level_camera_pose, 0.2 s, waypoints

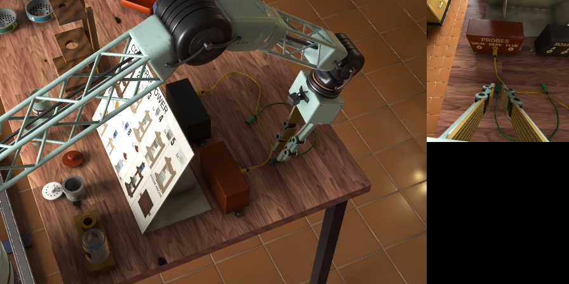R 180 1530 1162, -35 93 -12, -31 0 95, 21. Camera 1578, 0 79 61, 100 1 0
R545882540465593488469500595021

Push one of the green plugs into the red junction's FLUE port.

R544886540465593488469500595021
